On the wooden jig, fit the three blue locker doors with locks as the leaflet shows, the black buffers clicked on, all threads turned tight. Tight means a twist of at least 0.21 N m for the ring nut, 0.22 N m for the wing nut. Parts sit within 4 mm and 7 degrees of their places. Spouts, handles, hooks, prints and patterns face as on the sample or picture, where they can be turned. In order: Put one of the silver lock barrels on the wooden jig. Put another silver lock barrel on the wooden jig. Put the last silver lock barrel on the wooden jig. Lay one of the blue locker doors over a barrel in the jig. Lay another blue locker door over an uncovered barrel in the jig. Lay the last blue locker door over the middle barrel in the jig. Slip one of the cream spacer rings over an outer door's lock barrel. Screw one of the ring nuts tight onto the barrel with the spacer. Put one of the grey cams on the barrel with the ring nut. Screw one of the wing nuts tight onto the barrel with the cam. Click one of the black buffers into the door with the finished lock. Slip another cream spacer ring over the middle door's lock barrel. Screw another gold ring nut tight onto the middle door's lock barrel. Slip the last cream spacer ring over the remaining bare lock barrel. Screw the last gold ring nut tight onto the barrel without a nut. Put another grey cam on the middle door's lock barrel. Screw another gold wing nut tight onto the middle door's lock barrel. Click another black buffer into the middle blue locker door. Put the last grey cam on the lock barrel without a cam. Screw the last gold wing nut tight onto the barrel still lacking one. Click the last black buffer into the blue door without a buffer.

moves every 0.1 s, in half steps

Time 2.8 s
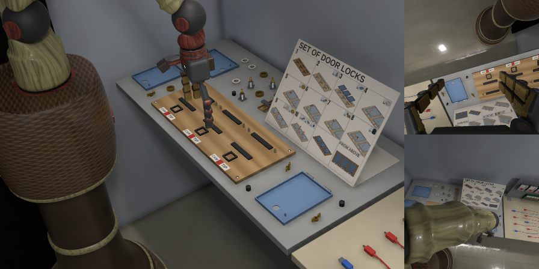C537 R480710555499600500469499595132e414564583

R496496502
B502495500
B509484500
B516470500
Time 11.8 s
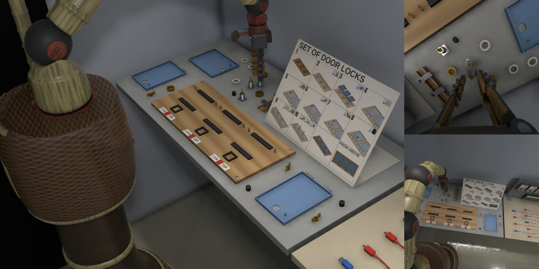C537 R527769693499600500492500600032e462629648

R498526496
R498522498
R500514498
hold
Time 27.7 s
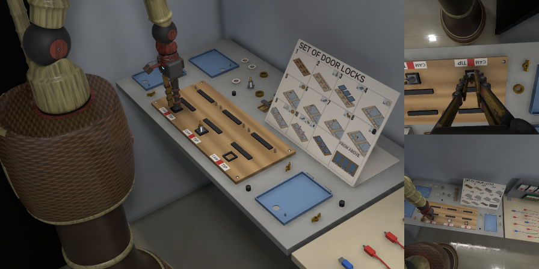C537 R450770660500600500447500585016e431600642

R498498498500500500512
hold
hold
hold
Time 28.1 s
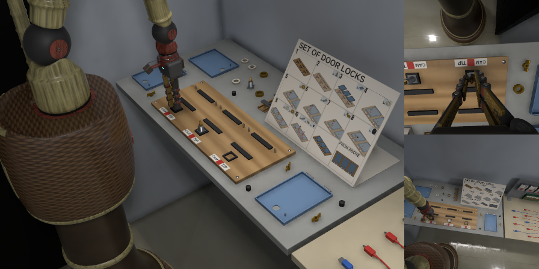C537 R450770660500600500447500585018e431600642

hold
hold
hold
hold
R500486498
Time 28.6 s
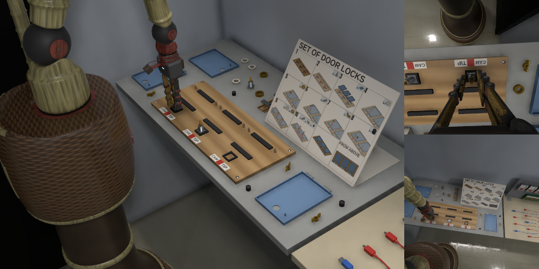C537 R450770660500600500448500585028e431600642

R500470498500498500504
R504444498
R510428501
R539430515500496500500
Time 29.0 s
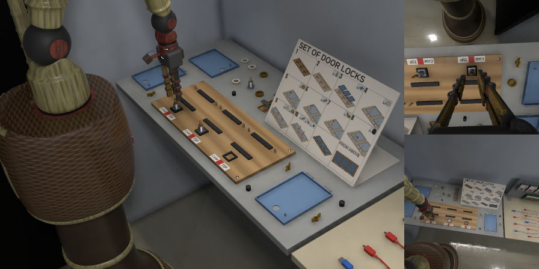C537 R452759661500600500447500584033e427592637

R570448531500488500500
R591472540500478500500
R597488543498468500500
R597494543500464500500
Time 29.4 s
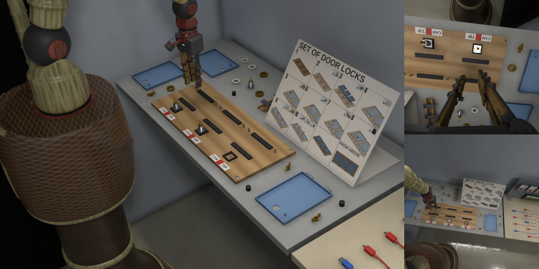C537 R471754670499600499432500573032e432592637

R595494541500464498500
R593494539500464498500
R593494541502462498500
R595496541502464498500
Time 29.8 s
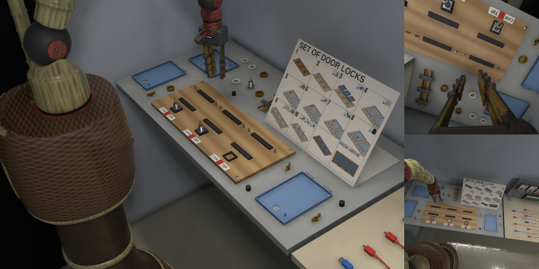C537 R491754679499600500415499553032e441599640

R597498541502464498500
R597502543500464498500
R591508540500466498500
R579524534502474498500
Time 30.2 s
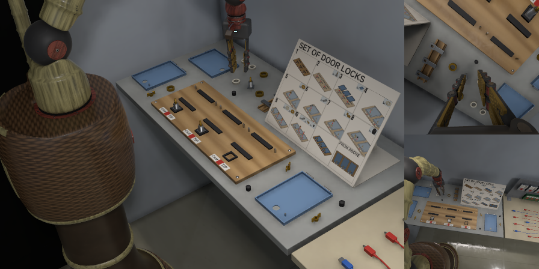C537 R511756688499600499405499530032e450610644

R562536526502482498500
R535536514
R514526505
R500510500502500498500
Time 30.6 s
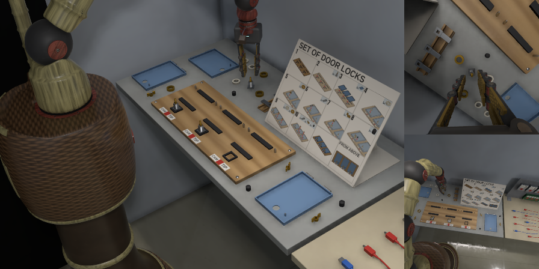C537 R518763691499600499403499524032e456620647

hold
R498496498
hold
hold
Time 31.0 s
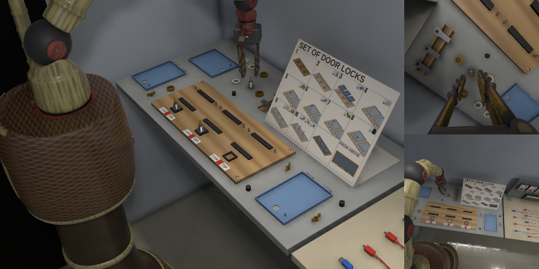C537 R518763691500600500403500524032e457620647

hold
R500506498500498500500
R498516498500496500500
R498522496500494500500
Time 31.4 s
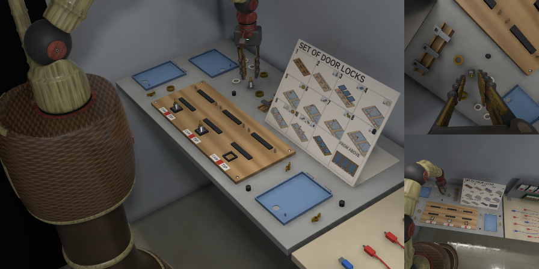C537 R518766691499600499403500522032e457622647

R500522498502494498500
R498526496
R498528496500498500500
R498522498
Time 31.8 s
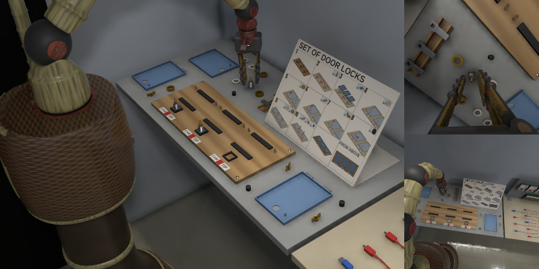C537 R518772691500600500402500520032e458626648

R498514498
R498504498
hold
R498496496500500500468
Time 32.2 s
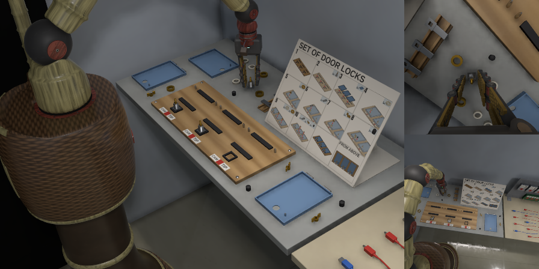C537 R518774691500600500402500520032e459628649

hold
R500496498
hold
hold
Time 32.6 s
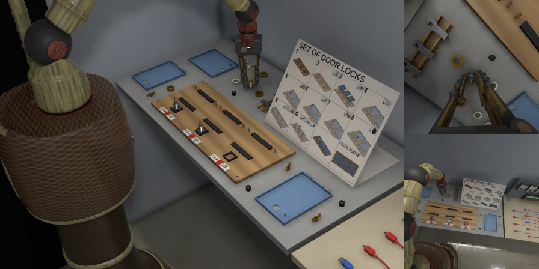C537 R518774691500600499402500520027e459628649

hold
hold
hold
hold
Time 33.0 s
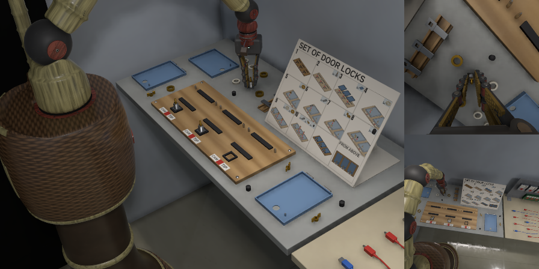C537 R518774691500600499402500520017e459628649

hold
hold
hold
R498482498
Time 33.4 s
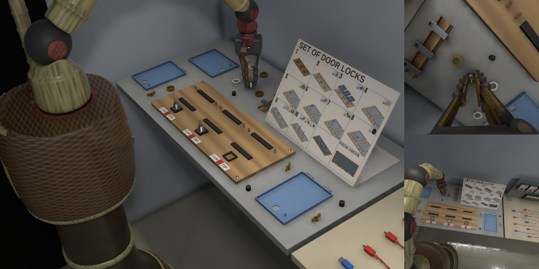C537 R518774691499600499402500520016e459628649

R498464494
R497436486
R492420471500498500500
R486418443500494500500
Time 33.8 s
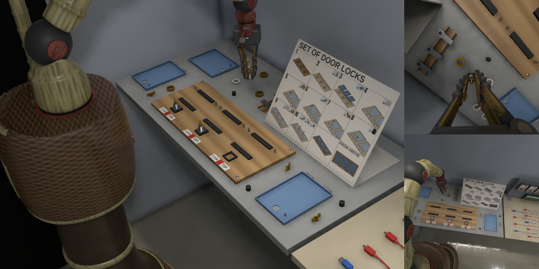C537 R517761688500600500402500519016e456618645

R480434413500488502500
R476462395500482502500
R476482387498476500500
R474496386498474500500
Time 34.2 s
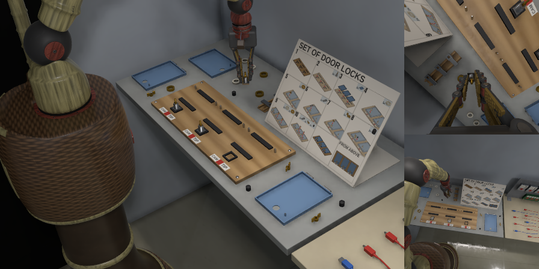C537 R513754666500600500400500504016e453605634

R474496386498472500500
R474496386498472500500
R474496384498472500500
R474496384498472500500
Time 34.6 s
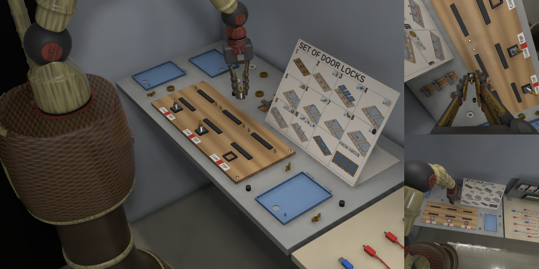C537 R507754642500600500401500484016e451599621

R474498386500472500500
R474498386500472500500
R474498384498472500500
R474496386498474500500
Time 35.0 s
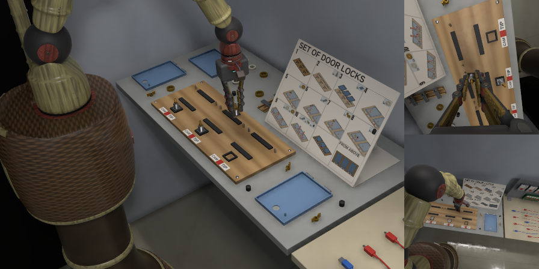C537 R503754622500600501406501467016e450594608

R474498386498474500500
R476504385498474500500
R476516389498476500500
R477538407498482500500
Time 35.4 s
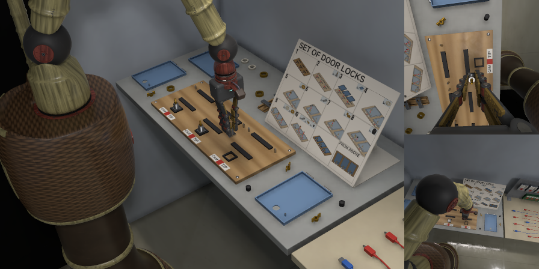C537 R497757596500600501414501449016e449593594

R483554429496490500500
R491552461496496500500
R497536486498498500500
R498516498
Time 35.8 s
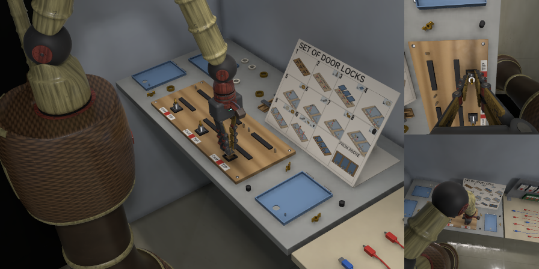C537 R495767588499600500416499446016e454600589

hold
R498496500
hold
hold
